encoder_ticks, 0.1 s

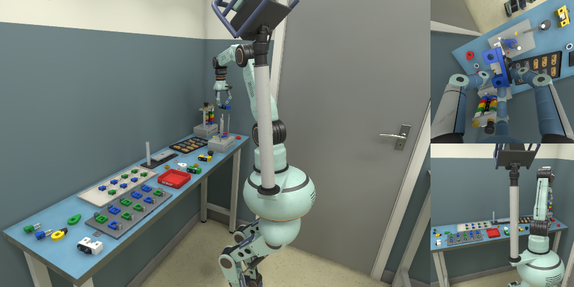R joints 41 15 83 3 79 -77, 362 -313 263, -8 1 -100, 81 58 -6, 26, tips 0 -24 146, 21 10 146, -13 7 144. Torso joints 244. Base. Camera -302 1072 597, 42 -83 -36, -89 -46 3
2511,2221,2991,2086,2945,1173,26,0,-24,146,21,10,146,-13,7,144,244,0,0,2048

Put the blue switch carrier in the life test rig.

2510,2225,3003,2083,2928,1173,11,0,-8,139,5,-4,136,-8,2,141,244,0,0,2048
